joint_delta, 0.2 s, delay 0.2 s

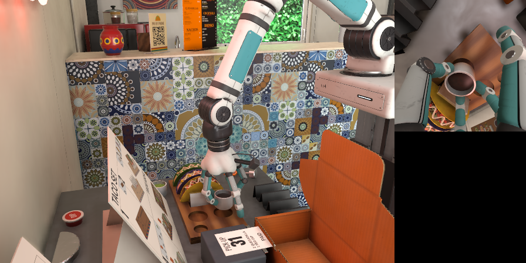R joints -11 52 101 -2 34 23, 551 87 895, -10 -4 -99, 98 -18 -10, 47, tips 0 -30 146, 89 -29 145, 19 26 146, -19 26 147, -90 -29 145. Torso joints 832. Base. Camera 819 860 1360, -23 -92 -32, -97 25 -2

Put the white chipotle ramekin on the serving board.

R501506499502492499485t500511495i500500500m495493497r506491496l500499500
